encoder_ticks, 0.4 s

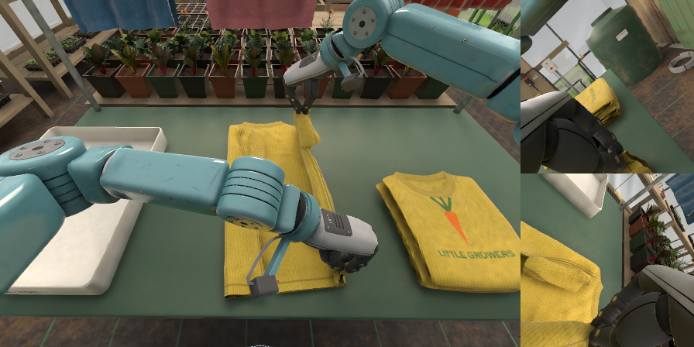R joints 105 28 -82 75 88 -62 -21, 658 -96 131, 17 -13 -98, 44 90 -5, 0, tips 16 38 125, 21 49 125, 7 49 125. L joints 87 13 -87 121 61 -49 23, 317 -139 64, -7 -24 -97, -3 97 -24, 0, tips 16 -38 125, 21 -52 126, 5 -46 125. Torso joints 188. Base. Head 0 50. Camera 198 0 436, 64 0 -77, 0 -100 0
3238,2361,1112,2904,3053,1344,1814,0,16,38,125,21,49,125,7,49,125,3033,2201,1060,3426,2741,1495,2315,0,16,-38,125,21,-52,126,5,-46,125,188,0,0,2048,2048,2618

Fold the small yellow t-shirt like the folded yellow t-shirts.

3250,2279,1070,2906,2979,1372,1909,0,20,72,108,18,27,114,5,41,120,3004,2282,1058,3470,2761,1557,2257,0,19,-74,107,19,-29,114,5,-36,119,189,0,0,2048,2048,2616
